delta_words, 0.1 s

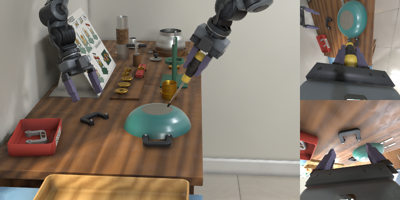R -211 554 1556, 39 87 -32, 63 0 78, 94. L 120 411 1371, -45 87 22, 79 50 -36, 30. Base. Camera 643, 0 35 94, 100 1 0

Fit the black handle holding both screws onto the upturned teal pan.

R right 1 down 13 L right 0 close 30 B500500500
